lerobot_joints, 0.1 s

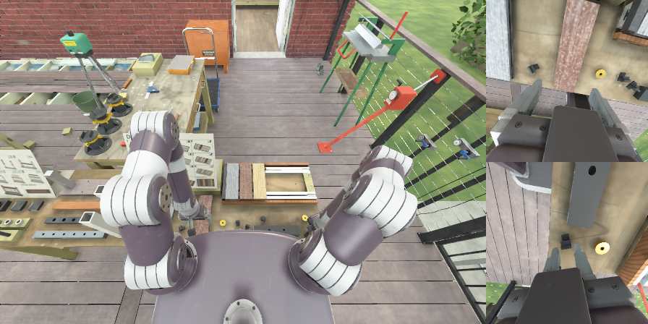R joints 40 43 52 105 1 -21 -150, 217 -324 41, 1 -1 -100, 94 33 0, 30. L joints 3 32 41 127 0 -20 -2, 251 199 120, 1 0 -100, 2 -100 0, 94. Torso joints 879. Base. Head 0 55. Camera 14 -1 904, 57 0 -82, 0 -100 0
{"right_j1.pos": 40.5, "right_j2.pos": 42.7, "right_j3.pos": 52.1, "right_j4.pos": 105.1, "right_j5.pos": 0.5, "right_j6.pos": -20.5, "right_j7.pos": -150.2, "right_grip.pos": 32, "left_j1.pos": 3.1, "left_j2.pos": 32.3, "left_j3.pos": 40.6, "left_j4.pos": 126.7, "left_j5.pos": 0.1, "left_j6.pos": -20.0, "left_j7.pos": -1.8, "left_grip.pos": 100, "t1.pos": 879.2, "forward.pos": 0.0, "left.pos": 0.0, "turn_left.pos": 0.0, "pan.pos": 0.0, "tilt.pos": 54.9}

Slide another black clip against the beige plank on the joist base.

{"right_j1.pos": 40.4, "right_j2.pos": 45.9, "right_j3.pos": 52.5, "right_j4.pos": 102.3, "right_j5.pos": 0.5, "right_j6.pos": -21.4, "right_j7.pos": -150.0, "right_grip.pos": 32, "left_j1.pos": 3.1, "left_j2.pos": 32.3, "left_j3.pos": 40.6, "left_j4.pos": 126.7, "left_j5.pos": 0.2, "left_j6.pos": -20.0, "left_j7.pos": -1.8, "left_grip.pos": 100, "t1.pos": 879.2, "forward.pos": 0.0, "left.pos": 0.1, "turn_left.pos": 0.0, "pan.pos": -0.1, "tilt.pos": 54.9}
